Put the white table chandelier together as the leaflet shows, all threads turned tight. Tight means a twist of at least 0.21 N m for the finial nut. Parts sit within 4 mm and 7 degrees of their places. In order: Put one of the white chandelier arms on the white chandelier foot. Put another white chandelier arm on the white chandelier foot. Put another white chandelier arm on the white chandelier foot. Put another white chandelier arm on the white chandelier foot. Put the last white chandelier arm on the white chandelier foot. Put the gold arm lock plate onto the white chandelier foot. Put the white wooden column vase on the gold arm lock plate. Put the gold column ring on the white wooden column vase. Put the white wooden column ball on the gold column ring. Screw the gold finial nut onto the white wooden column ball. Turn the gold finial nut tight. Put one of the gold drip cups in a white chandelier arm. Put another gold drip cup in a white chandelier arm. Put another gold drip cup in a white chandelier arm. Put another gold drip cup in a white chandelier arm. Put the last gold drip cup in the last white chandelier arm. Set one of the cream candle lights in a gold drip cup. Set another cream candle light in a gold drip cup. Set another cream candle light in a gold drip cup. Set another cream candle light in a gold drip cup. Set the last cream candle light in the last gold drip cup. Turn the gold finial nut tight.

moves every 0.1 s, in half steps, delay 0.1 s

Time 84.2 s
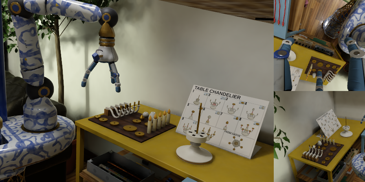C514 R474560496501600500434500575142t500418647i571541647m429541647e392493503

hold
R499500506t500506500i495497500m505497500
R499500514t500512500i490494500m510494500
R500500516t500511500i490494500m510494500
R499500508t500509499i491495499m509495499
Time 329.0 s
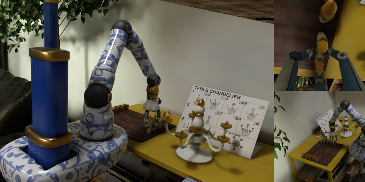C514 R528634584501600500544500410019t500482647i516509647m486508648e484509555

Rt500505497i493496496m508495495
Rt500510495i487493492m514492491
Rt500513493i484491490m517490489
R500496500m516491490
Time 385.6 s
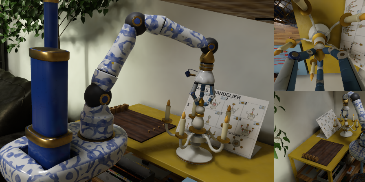C514 R580581529501600500600499505023t500481646i519508647m485512645e499501528

R500506503500584500500
R500506503500570500500
R501506502500560500500t501521489i471488483m519482486
R501506502500552500500
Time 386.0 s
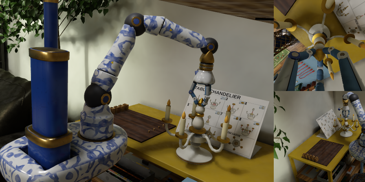C514 R580581529501600500586499449023t500481646i519508646m485512645e499501530

R501506502498546501500
R501506502498540501500
R501506502500536500500t501521488i470489482m519481486
R501506502500534500500
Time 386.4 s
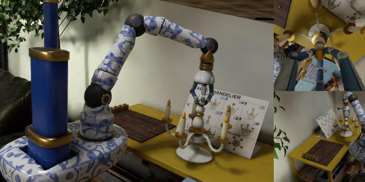C514 R579581529501600500571500430023t500481646i519507646m485512645e499502532

R501506502500532500500t501521489i469490483
R501506502500528500500
R501506502498526501500
R501506502498524501500t501521489i469491483m518480486
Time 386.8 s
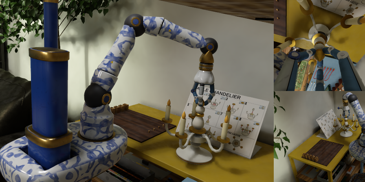C514 R579581529501600500554499416023t500481646i519507646m485512645e499502533

R501506502500520500500t501521489m518479486
R500506500500512500500t501521489i469492483
Rt501521489
Rt501521489i468492483
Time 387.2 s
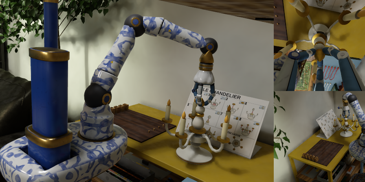C514 R579581529501600500548499413023t500481646i519507646m484512645e499502534

Rt502521489m518479486
R501506502501504502500t502521489i468493483m518478486
R501506502501512502500t502521489
R500506500498520501500t502521489
R500506500498522501500t502521489
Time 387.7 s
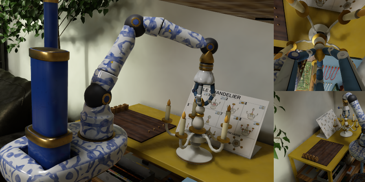C514 R580581529501600500543500410023t500481646i518508646m484511645e499503534

R500506500500522500500t502521489i468493482
R500506500500516500500t502521489
Rt502521489i467494482
Rt502521489
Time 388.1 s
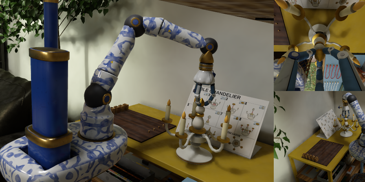C514 R580581529501600500534499406023t500481646i518508646m483510645e499503535

Rt502521489
Rt501516492i475492487m516487490
Rt500506498i491498497m505494497
Rt500499500i500501500m499500500
Rt500499500i500501500m499500500
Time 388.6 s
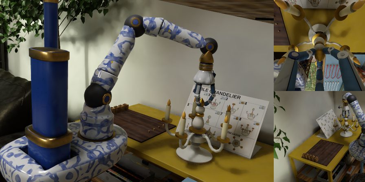C514 R579581529501600500534499406026t500480646i520508647m482511646e499503535

R502506499t500498500i501501500m499500500
Rt500498500i501501500m499501500
Rt500494500i505504500m495503500
Rt500492500i506505500m493504500
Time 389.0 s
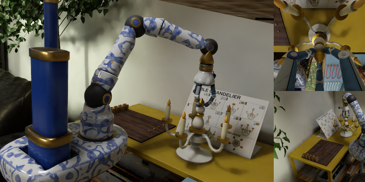C514 R580582529501600500533499406030t500477646i521509647m481512646e499503535

Rm494503500
Ri502503499
R500498500i500502500m499500501
R500484500
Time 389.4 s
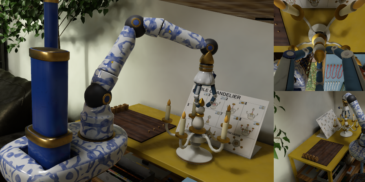C514 R580582529501600500533499406044t500470646i526514646m474515646e499503535

R500466500e496498501
R500446500
R497434500t500497500i502501500m497501500
R481446495t500492501i507504500m492504500
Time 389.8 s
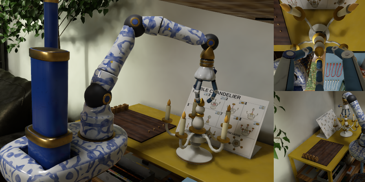C514 R580571529501600500533499406045t500469646i526515647m474515647e497502534

R461466493t500487501i512507500m488507500
R436480488t500484500i515509500m485509500
R415488484t500485500i514508500m486508500
R404490481
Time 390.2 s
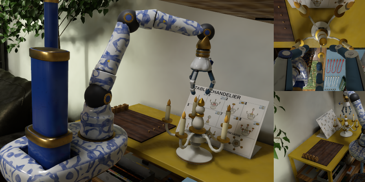C514 R569566527502600500533499406075t500454647i539523647m461523647e484495524

R404492481t500495500
R407492481
R412492481
R432494486
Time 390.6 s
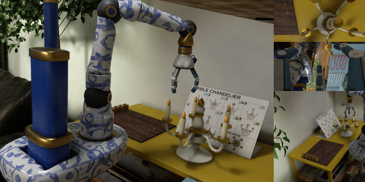C514 R549564523502600500533500406090t500447647i546526647m454526647e470492493

R455496493
R477498498
R493498498
hold
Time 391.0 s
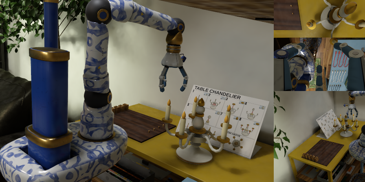C514 R540563521501600500533500405090t500447647i546526647m454526647e467493486

hold
hold
hold
hold
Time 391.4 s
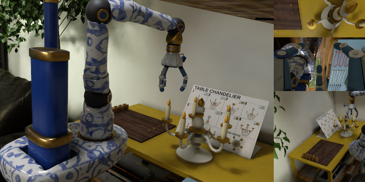C514 R540563521501600500532500405090t500447647i546526647m454526647e467493486

hold
hold
hold
hold
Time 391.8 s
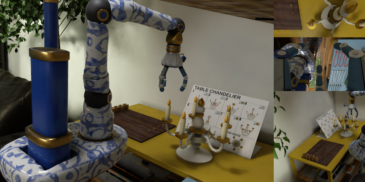C514 R540563521501600500533500405090t500447647i546526647m454526647e467493486

hold
hold
hold
hold
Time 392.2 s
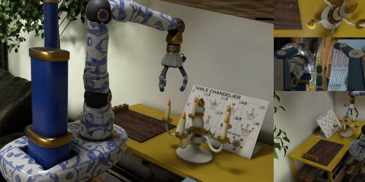C514 R540563521501600500533500405090t500447647i546526647m454526647e467493486

done
